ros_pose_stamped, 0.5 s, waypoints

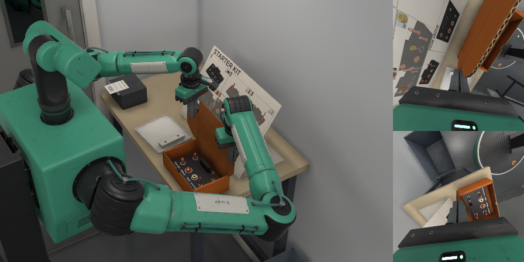R 570 -30 171, 1 8 -100, -95 30 1, 2. L 587 222 171, -1 -7 -100, -98 -21 2, 2. Base. Camera -272 -1095 1436, 42 63 -65, 83 -56 0
right_pose: {position: {x: 0.5700, y: -0.0300, z: 0.1705}, orientation: {x: -0.591, y: 0.806, z: 0.027, w: 0.026}}
right_gripper: {position: 0.0017}
left_pose: {position: {x: 0.5874, y: 0.2220, z: 0.1710}, orientation: {x: 0.776, y: -0.629, z: 0.019, w: 0.028}}
left_gripper: {position: 0.0017}
base: {forward: 0.0000, left: 0.0000, turn_left: 0.000}

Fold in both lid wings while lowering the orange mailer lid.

right_pose: {position: {x: 0.5524, y: -0.0144, z: 0.1708}, orientation: {x: -0.239, y: 0.970, z: 0.014, w: 0.032}}
right_gripper: {position: 0.0000}
left_pose: {position: {x: 0.5673, y: 0.2090, z: 0.1712}, orientation: {x: 0.956, y: -0.293, z: 0.023, w: 0.011}}
left_gripper: {position: 0.0003}
base: {forward: 0.0001, left: -0.0001, turn_left: 0.000}
